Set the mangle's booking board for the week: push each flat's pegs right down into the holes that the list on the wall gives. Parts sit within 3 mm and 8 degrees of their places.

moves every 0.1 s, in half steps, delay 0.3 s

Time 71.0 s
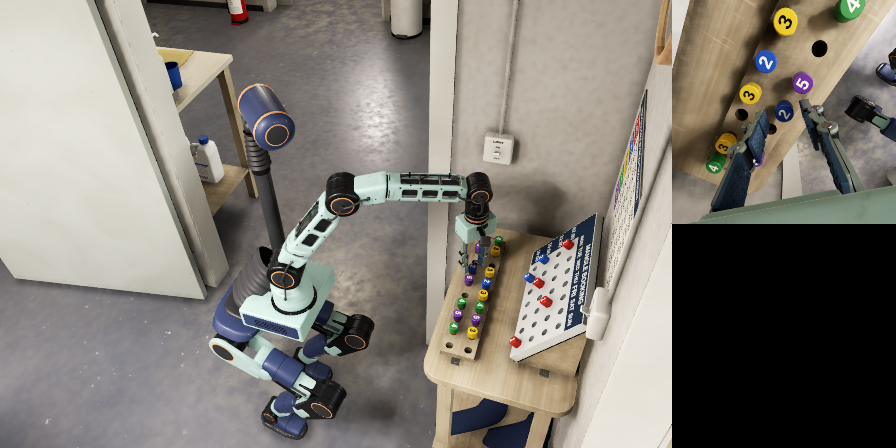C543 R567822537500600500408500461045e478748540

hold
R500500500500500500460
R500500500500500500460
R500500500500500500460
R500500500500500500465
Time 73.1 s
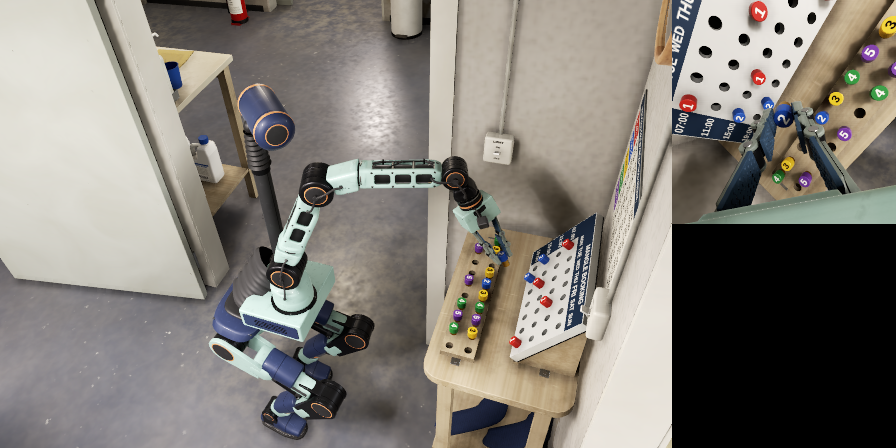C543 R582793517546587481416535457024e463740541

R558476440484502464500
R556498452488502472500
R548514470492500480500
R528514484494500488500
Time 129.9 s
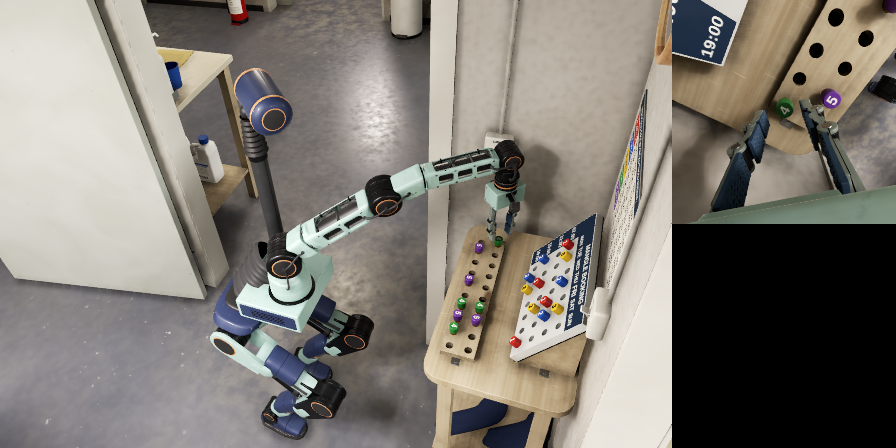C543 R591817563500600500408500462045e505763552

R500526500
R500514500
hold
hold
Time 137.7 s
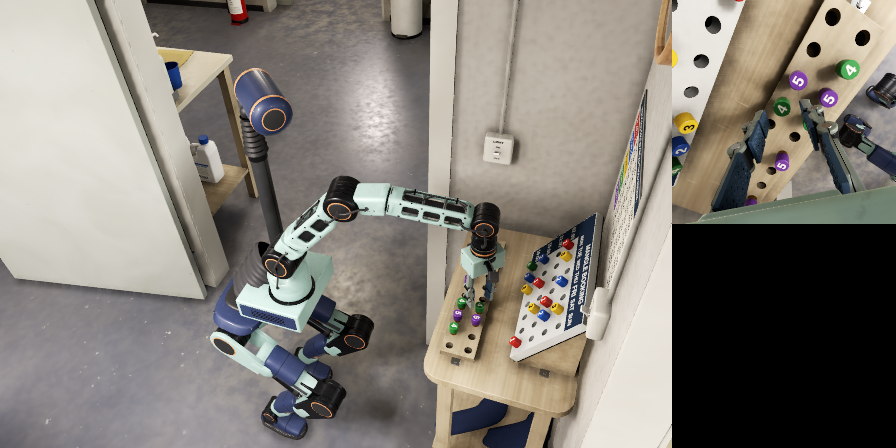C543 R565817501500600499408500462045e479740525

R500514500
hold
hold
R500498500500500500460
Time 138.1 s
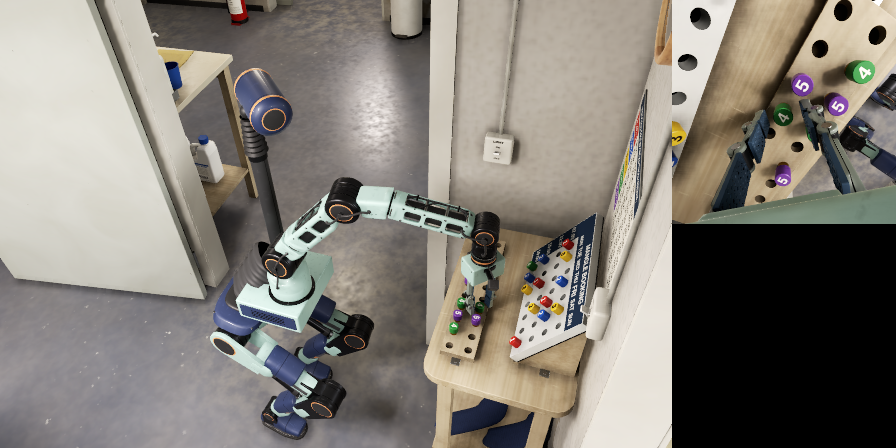C543 R565824501500600499408500462045e480741525

R500498500500500500460
R500500500500500500460
R500500500500500500466
hold
hold
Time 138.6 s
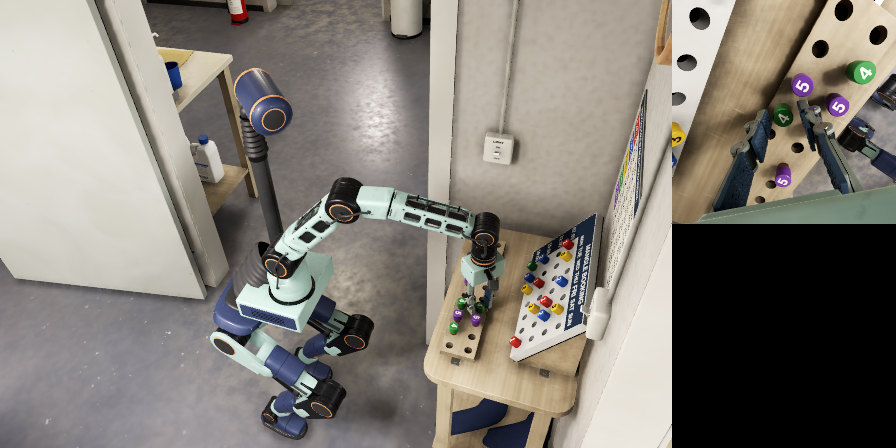C543 R565824501500600499408500462034e481741525

R500496500
R500472500
R498446502498500494500
R498432504492500482500
R502432504488500472500
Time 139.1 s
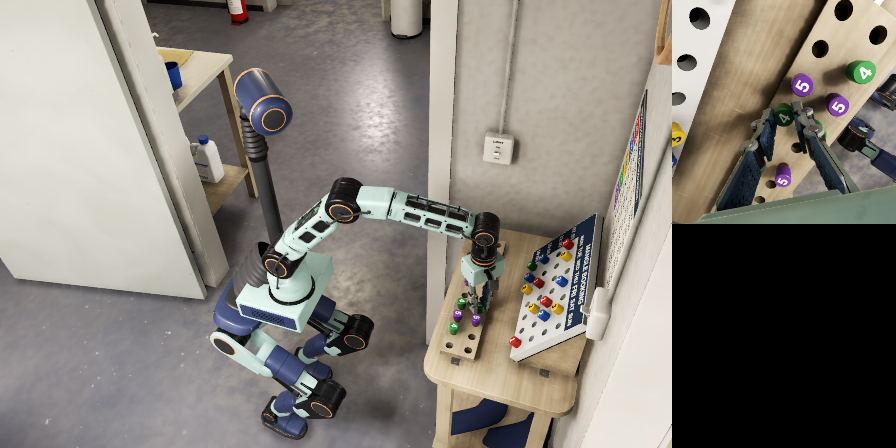C543 R565824501500600499408500462024e480741525

R512438504486500468500
R524448504486500466500
R536456504486500466500
R542460502486500466500
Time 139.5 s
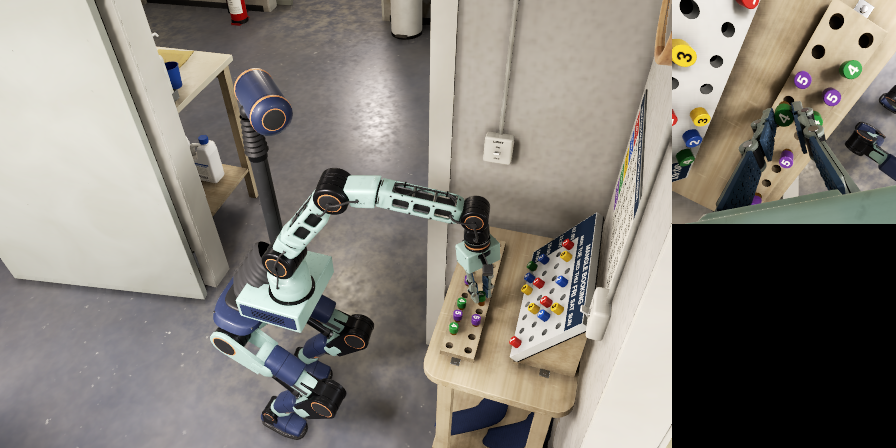C543 R565811501512599494408509462024e472734529

R544464500486500466500
R546466500484500466500
R546468500484500466500
R548472498486500466500
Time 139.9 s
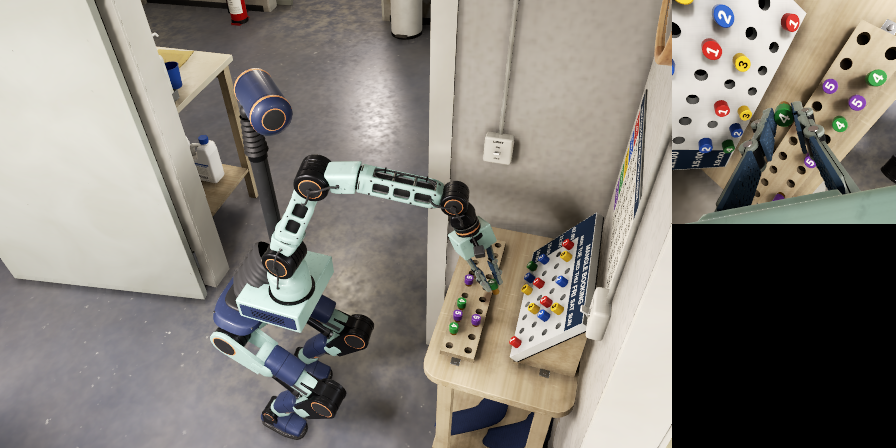C543 R573801502537592484413528460024e461728535

R550478496486500466500
R554488494486500466500
R552504492486500470500
R544516490490500476500
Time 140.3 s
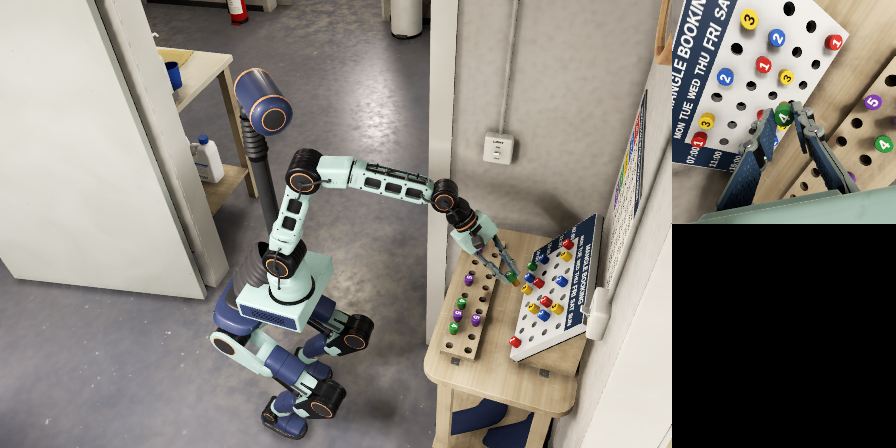C543 R583794501558577474422544456024e457726539

R526514494494498486500
hold
hold
hold
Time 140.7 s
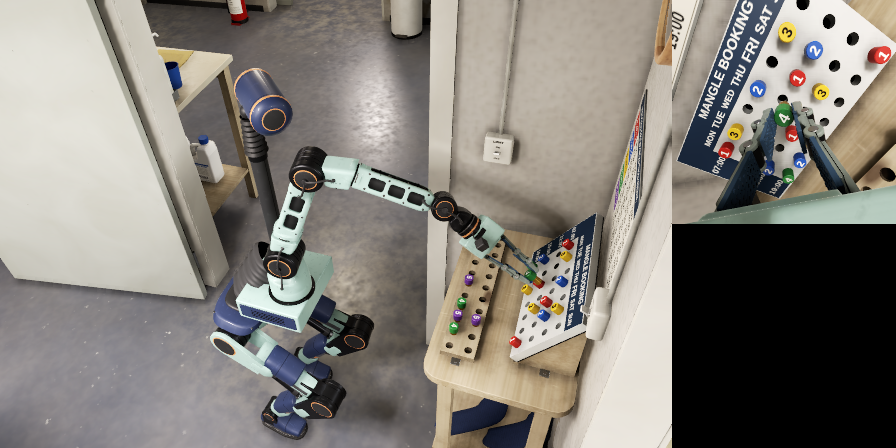C543 R594794500574560468433556451024e460727541

hold
hold
R514516494502500500500
R530532488
R532532486
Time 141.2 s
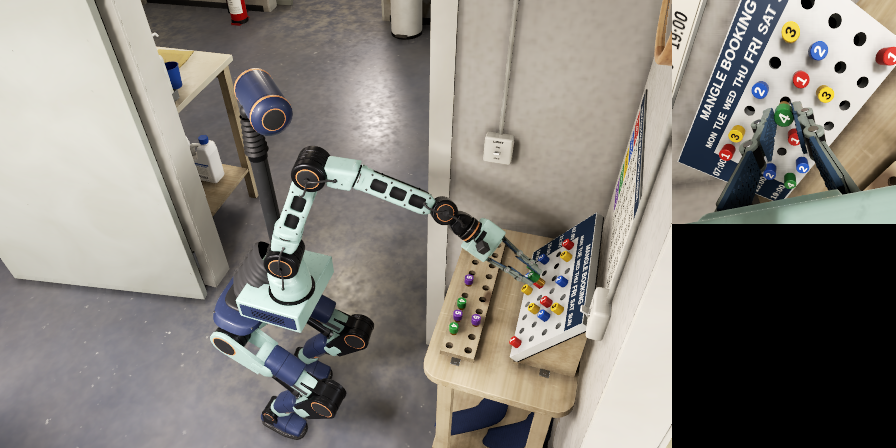C543 R595795499575558468435556450024e460727542

R526520490
R522514490
R520518490
R524522488
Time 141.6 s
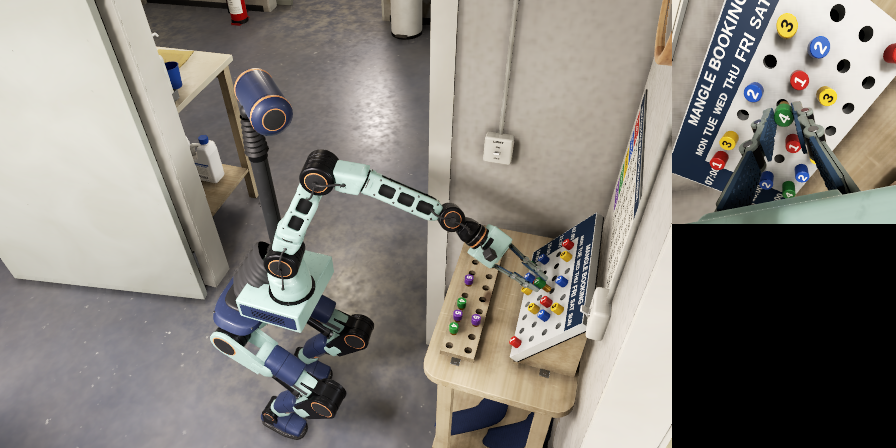C543 R599800497575558468434557450024e466730540

R528524486
R522522488
R514514492
R506508494
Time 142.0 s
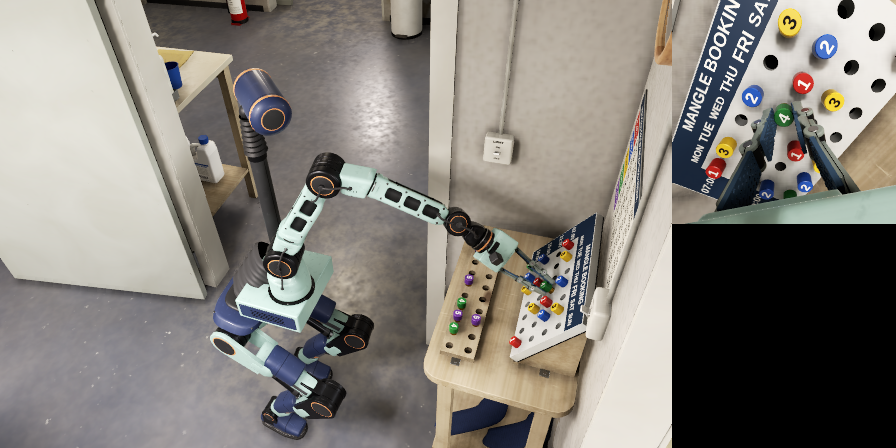C543 R603803496575558468435557450024e470732539

R500504498
R498502498
hold
hold
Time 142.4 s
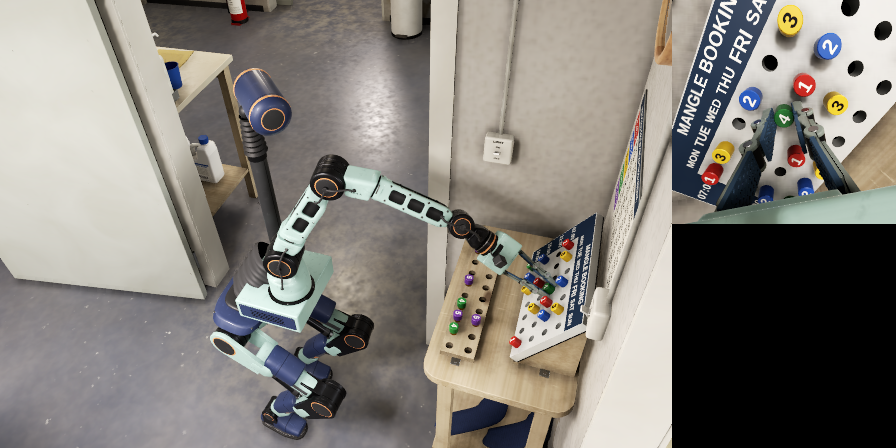C543 R605804495575558468435557450024e472733538

R498502498500502500521
hold
hold
R500500500
hold
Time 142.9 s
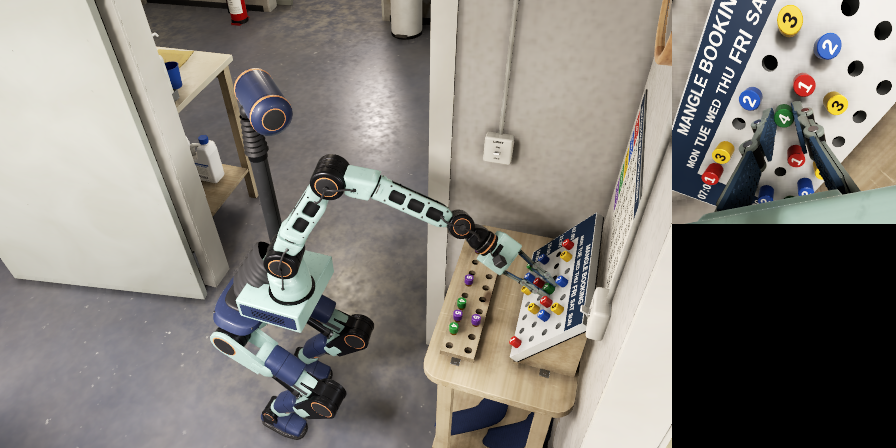C543 R605804495575558468435557450024e472733539

hold
R490490504502500502500
R470476512504500508500e464484480
R450470516506500516500e454480476
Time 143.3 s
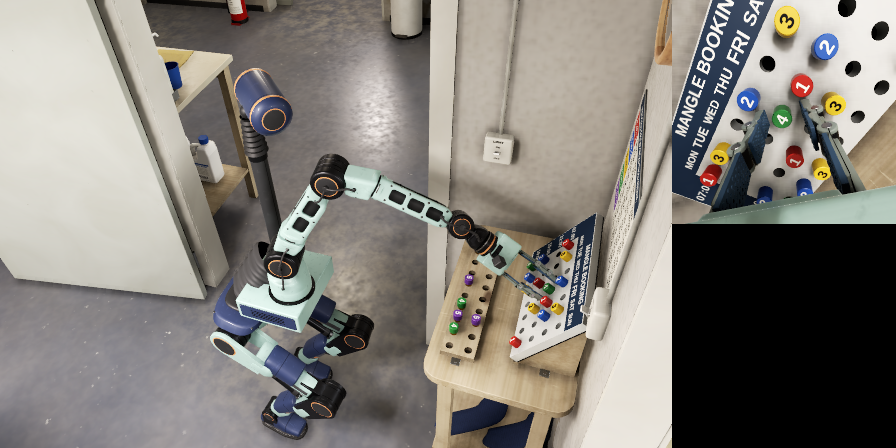C543 R604804495575558468435557450045e472733539

R436478518510500526500
R432494520514498532500
R430506516514498534500
R430514514514500534500
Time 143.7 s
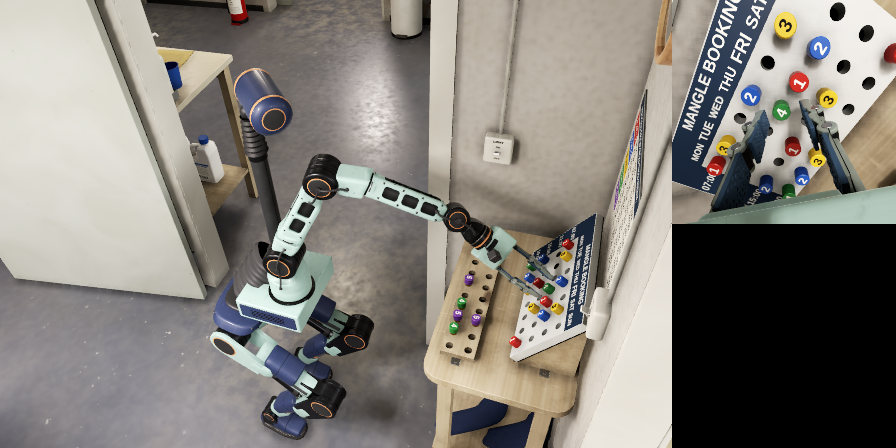C543 R599800497571563469431554452045e466730536

R430518514516500536500
R430520512516500536500
R432522510514500536500
R432522512514500536500
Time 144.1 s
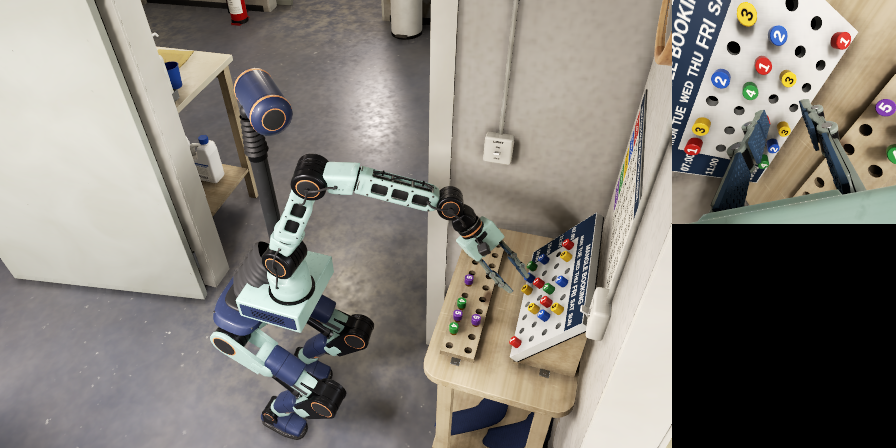C543 R583800501554580476420541456045e460728534

R432524512516500534500
R434528510516500534500
R438534508514500536500
R452544508514500532500
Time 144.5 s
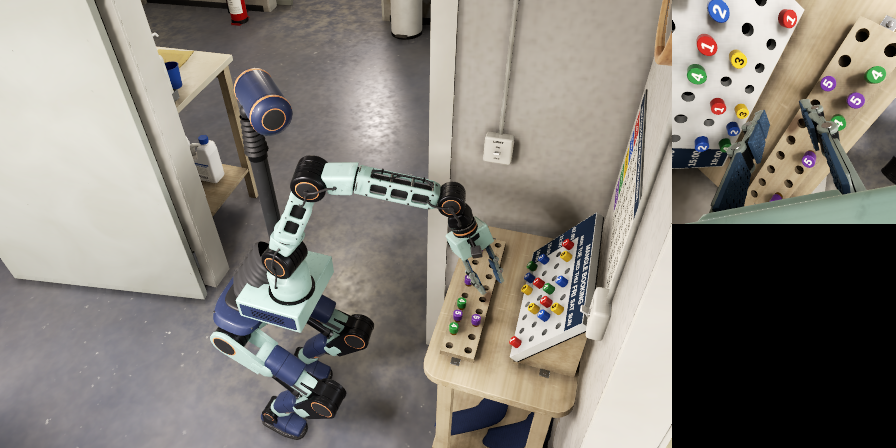C543 R568804503532594486411524460045e460728532

R470552504512500526500
R484542500508500518500
R496520500
R498502502500500502500
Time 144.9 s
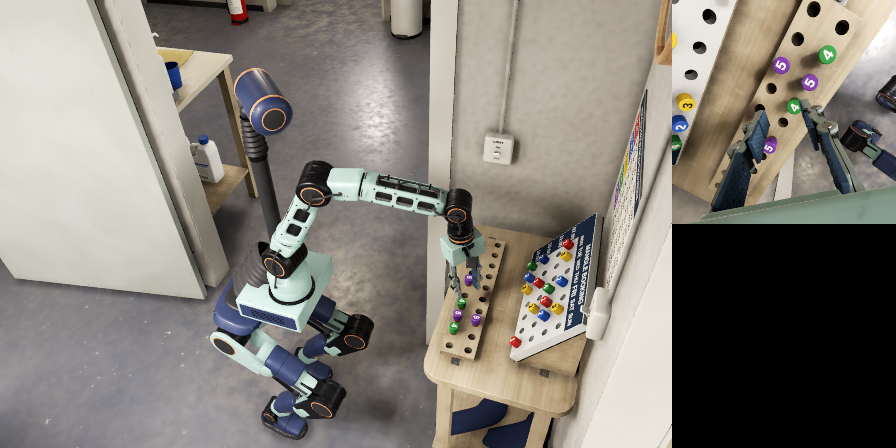C543 R555811505508600496408506462045e464730529

hold
R500502500
hold
hold
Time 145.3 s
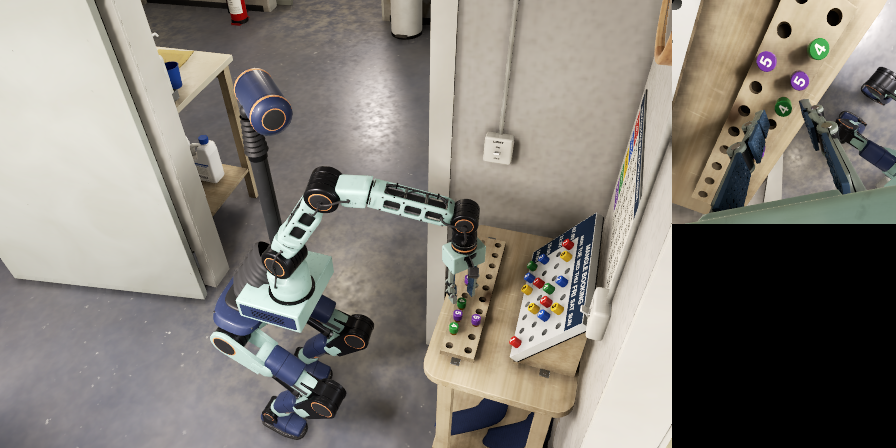C543 R553816505500600500408500462045e468733527

R502502498
hold
hold
hold
R500518500
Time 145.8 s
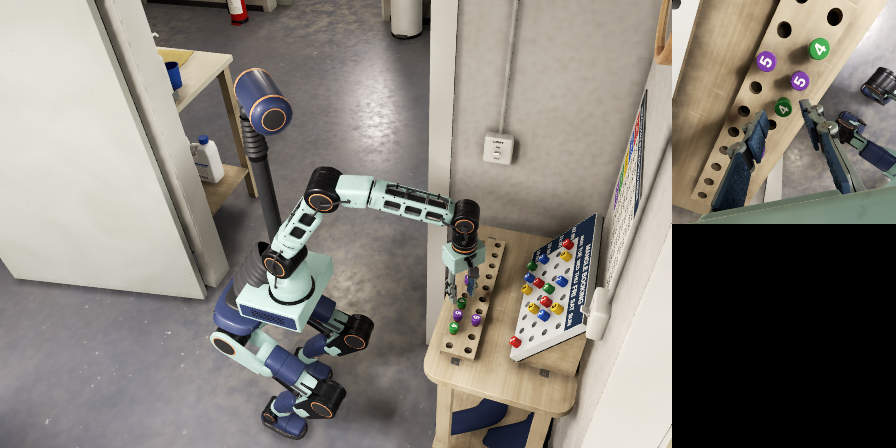C543 R554817505500600500408500462045e468733527

R500536502
R500540500
R500528500
R500514500
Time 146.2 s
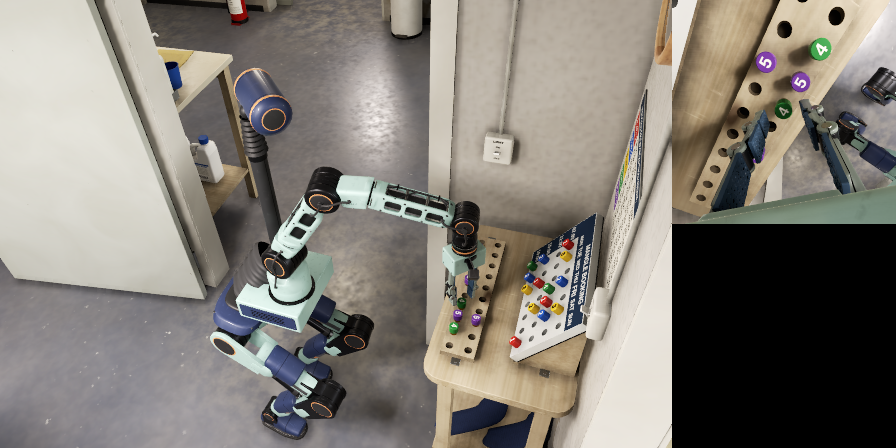C543 R553819505500600500408500462045e469733527

hold
hold
hold
hold
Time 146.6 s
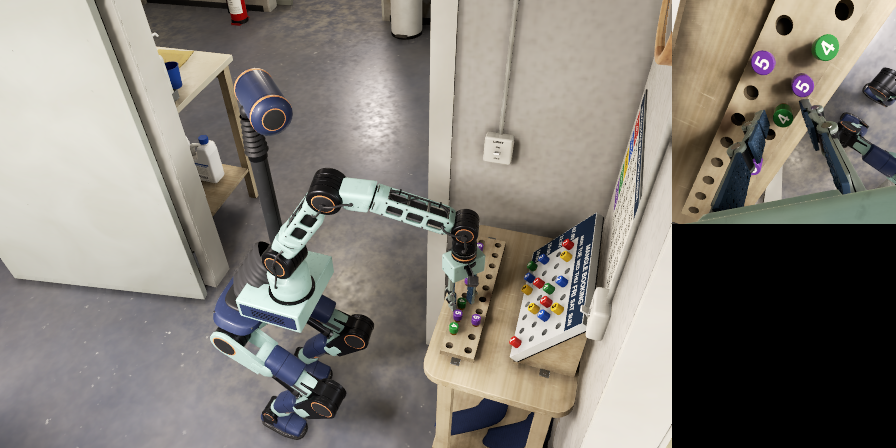C543 R553825505500600500408500462045e470734526

hold
R500498500
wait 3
R500500500500500500460
R500500500500500500460
R500500500500500500460
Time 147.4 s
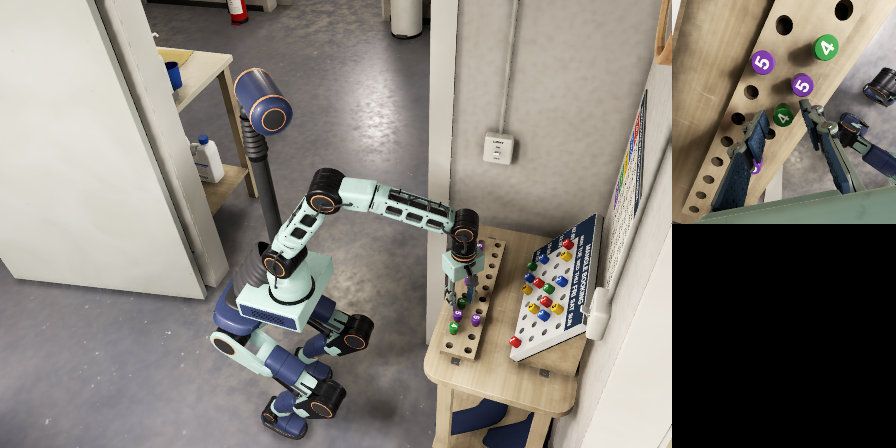C543 R553824505500600500408500462045e469734526

R500500500500500500465
hold
hold
R500484500
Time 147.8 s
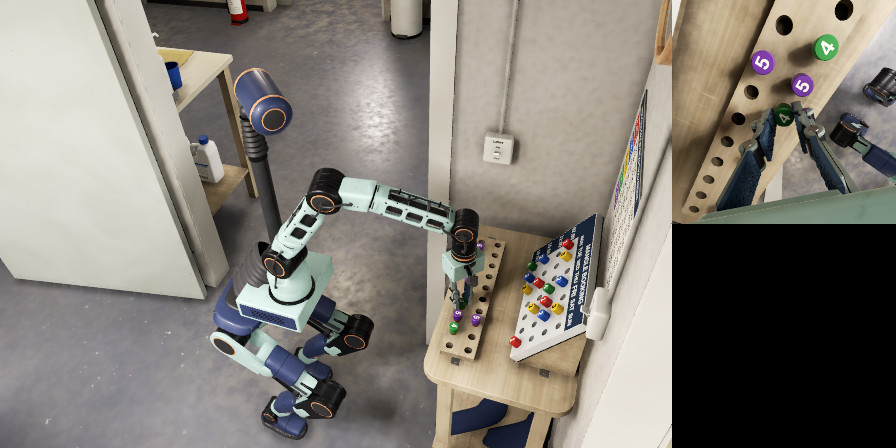C543 R553824505500600500408500462024e469734526

R498458502498500498500
R498438500496500490500
R500432496490500476500
R508438486486500468500
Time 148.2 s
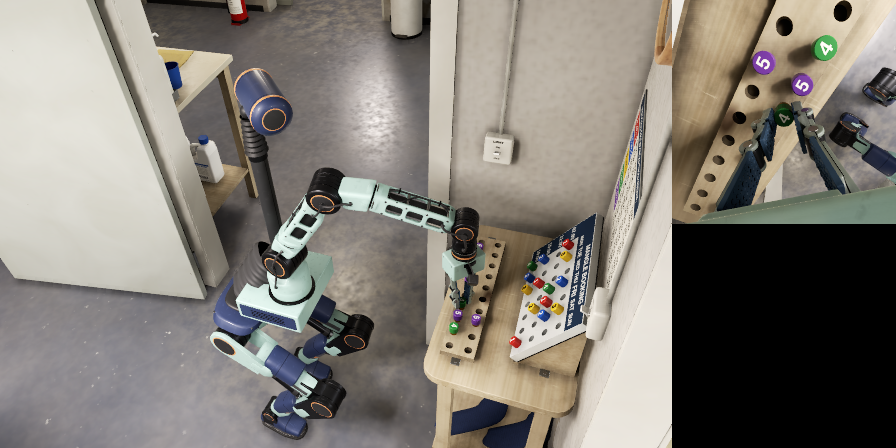C543 R553822505500600499408500462024e469734527

R520450478486500466500
R532466466486500468500
R536476462486500468500
R538482460486500466500
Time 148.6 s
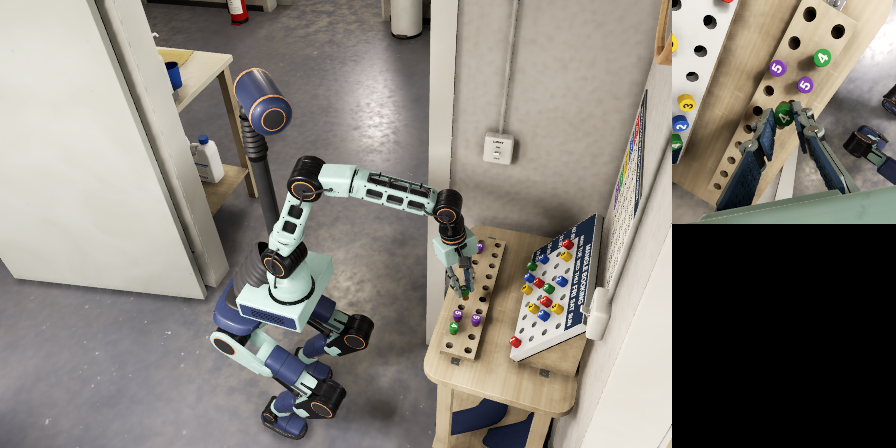C543 R555808504519598491409514461024e458728532

R540484460484500464500
R540486458484500464500
R542488458486500466500
R544494458486500466500
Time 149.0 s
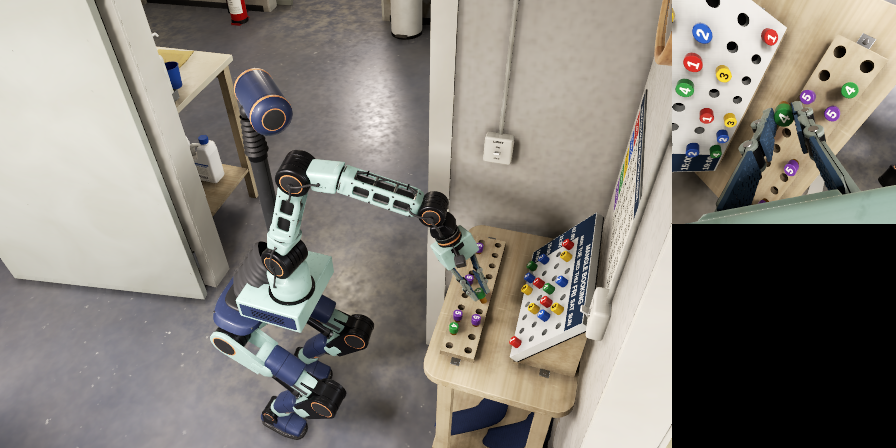C543 R563803495542589482415532459024e451725535

R546502460484500466500
R544510464486500468500
R542522472490500474500
R532522482492500482500
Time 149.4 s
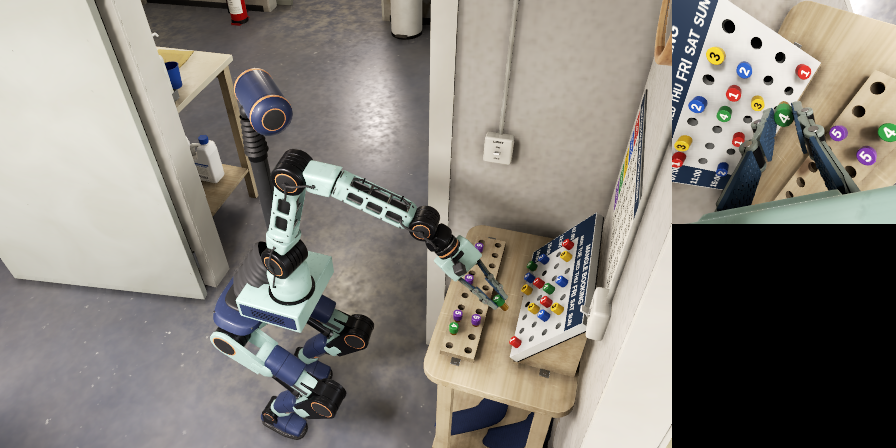C543 R572802486563572473425548454024e449724536

R516512494496500490500
hold
hold
hold
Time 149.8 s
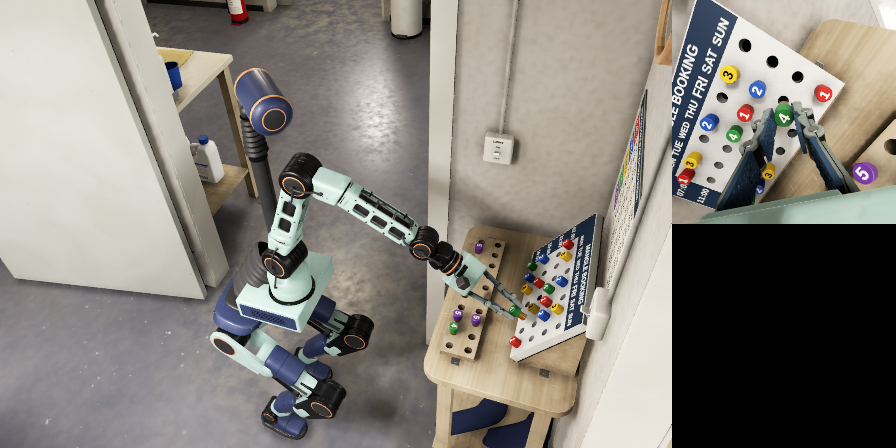C543 R580805481575559468434556450024e454726534

hold
R514514494
R528526488502500500500
R532528488
R524520490500500500500
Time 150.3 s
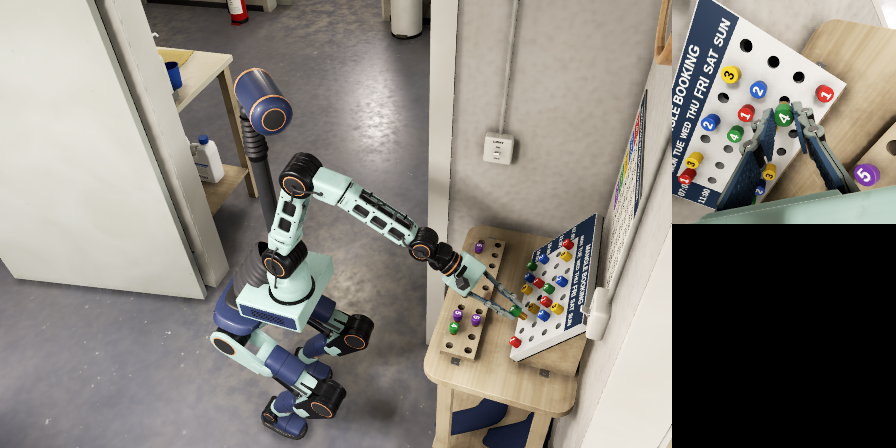C543 R580805481575558468435557450024e454726534

R520516492
R522518490
R524522488
R526524488
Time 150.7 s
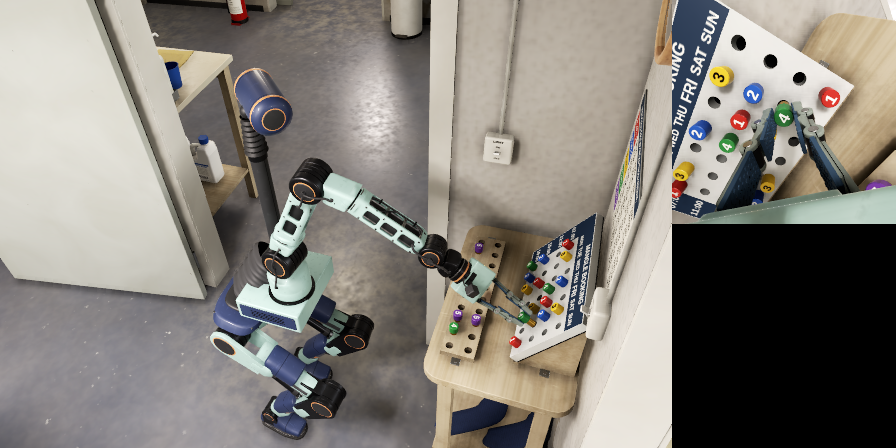C543 R586810478575558468435557451024e461729531

R522520490
R514514492
R506508496
R500504498
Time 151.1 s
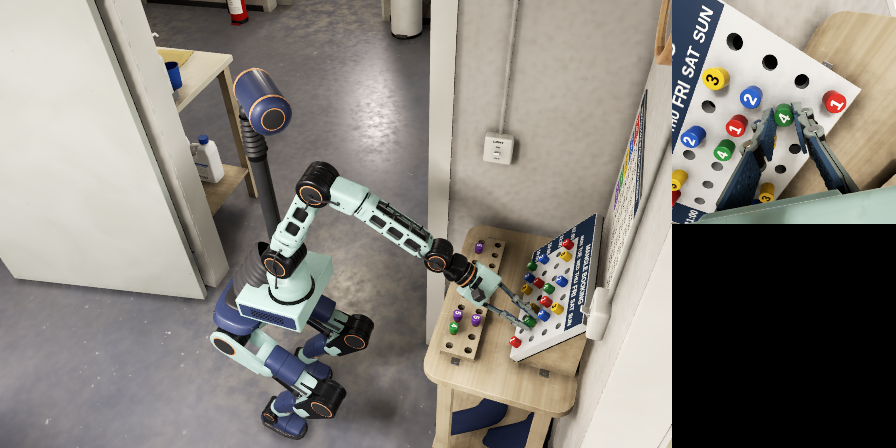C543 R590813477575558468435557450024e465731529

R498502500
hold
hold
R498502500500500500521
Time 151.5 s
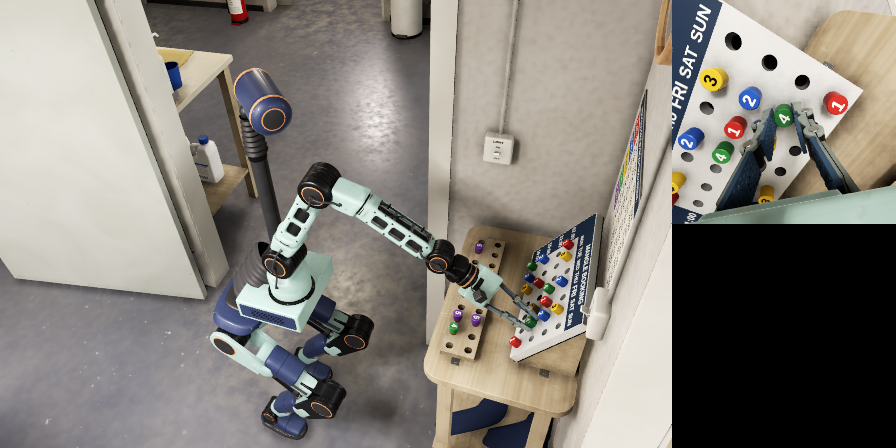C543 R590813477575558468435557450024e465731529

hold
hold
hold
hold
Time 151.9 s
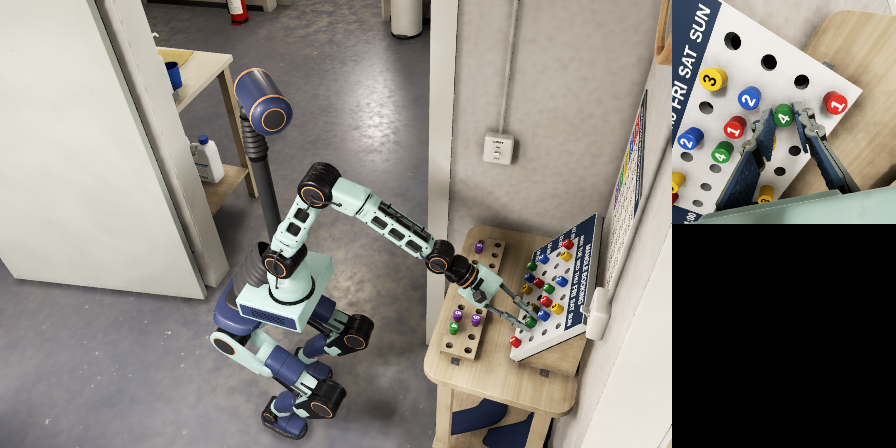C543 R590814477575558468435557450030e465731529

hold
R492492504502500504500
R474478510504500508500
R456468514506500514500
R446474516510500526500
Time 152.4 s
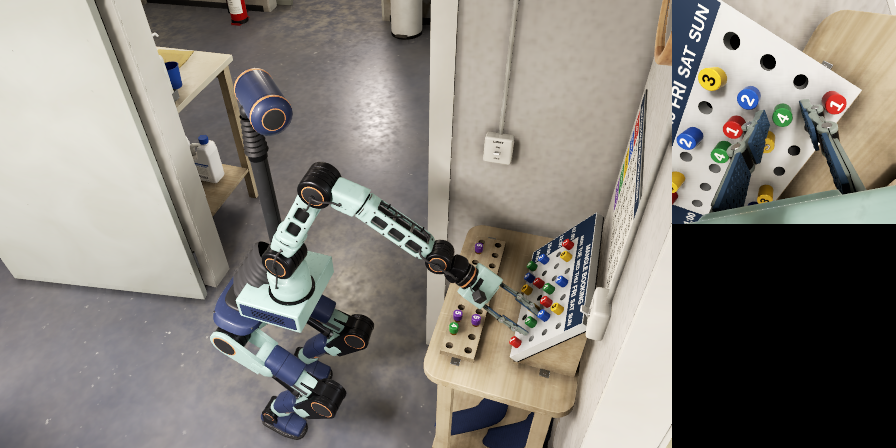C543 R590814477575558468435557450045e465731529

R442482514512500532500e466490494
R440490512514500534500
R438496508514500534500
R440500510514500534500
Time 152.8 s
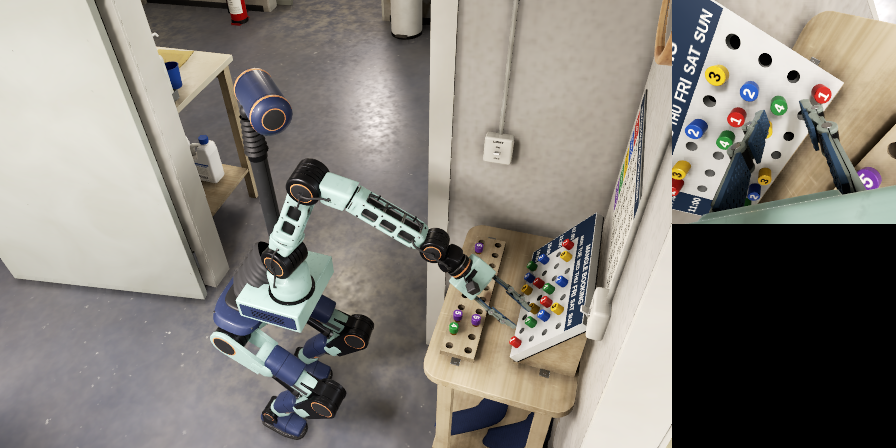C543 R581808480568568471428552453045e457728530

R440504508514500534500
R440506508516500534500
R440508506516500534500
R438508504514500534500
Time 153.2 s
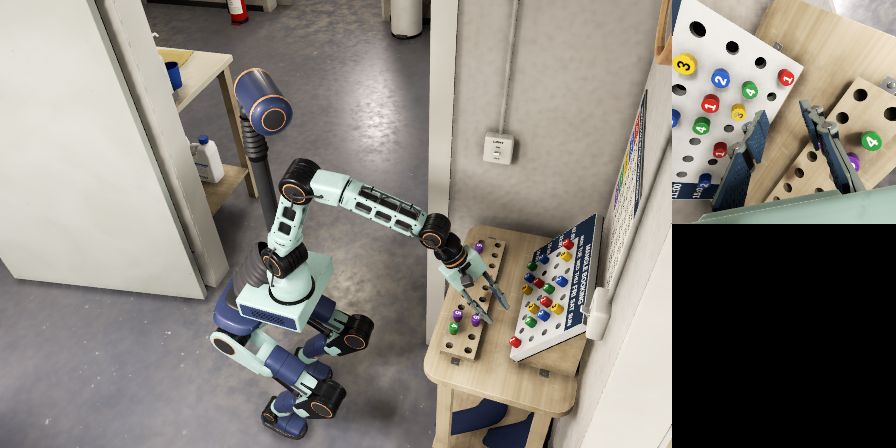C543 R568806482549585479417537458045e454727529

R440514506514500534500
R444522506514500534500
R456532504512500532500
R472542502510500528500
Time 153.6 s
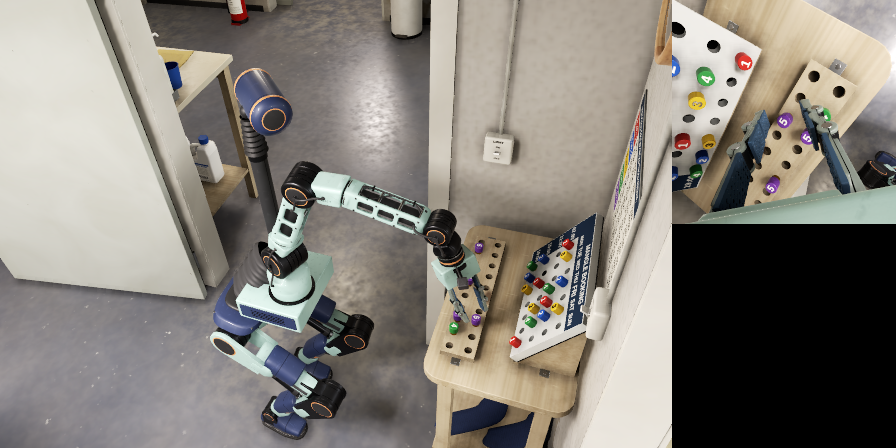C543 R555807484526596489410520461045e456728527

R488538500508500520500
R496520500
hold
hold
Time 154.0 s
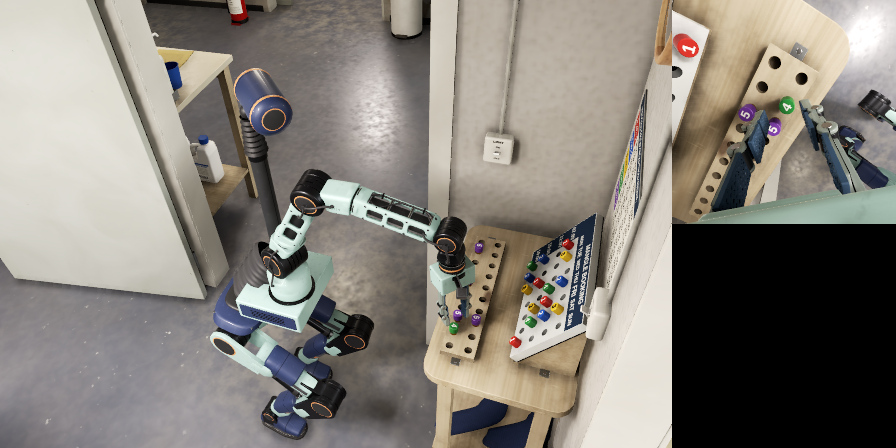C543 R545814485504600498408503462045e462732522

hold
R502522500
R504542500
R504542500
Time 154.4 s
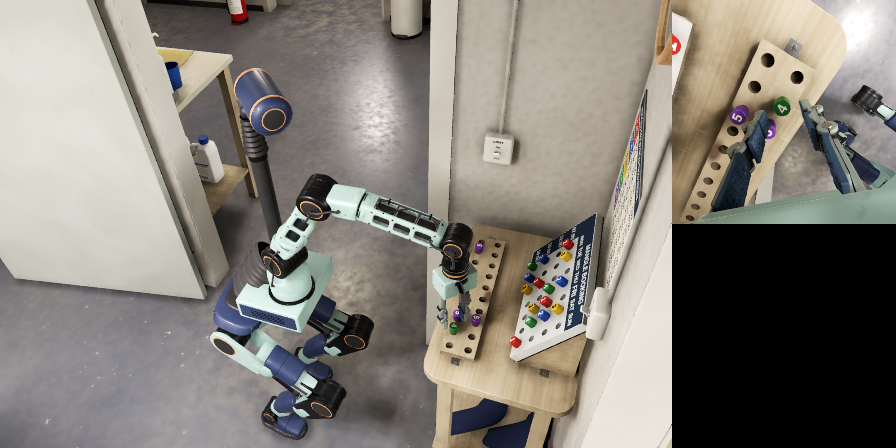C543 R545816485500600500408500462045e464733520

R502528500
R500514500
hold
hold
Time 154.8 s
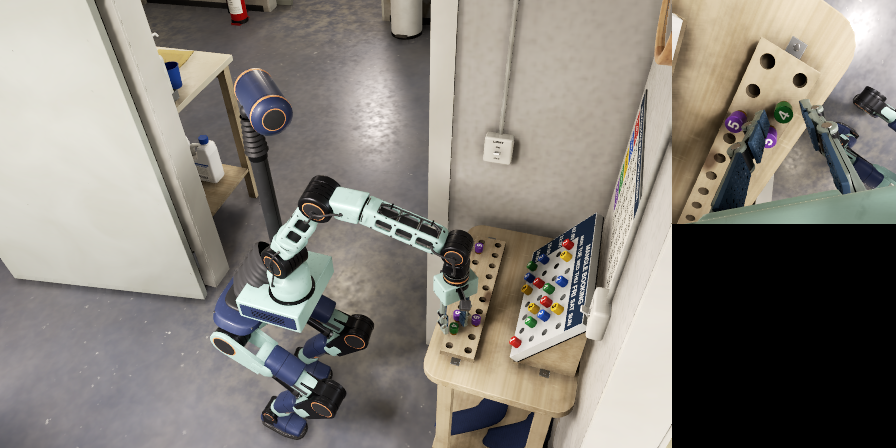C543 R545823485500600499408500462045e466734519

R500500500
R500500500500500500460
R500500500500500500460
R500500500500500500460
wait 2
R500500500500500500463
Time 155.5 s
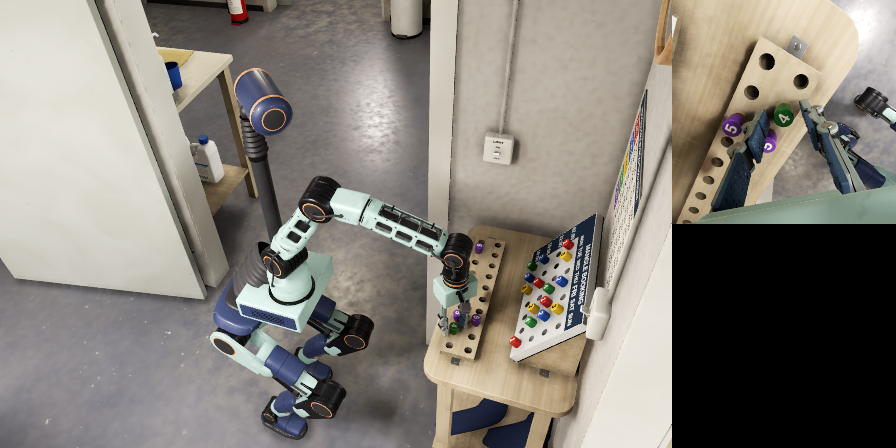C543 R545824485500600499408500462045e466734519

hold
hold
R500496500
R498472500500500498500
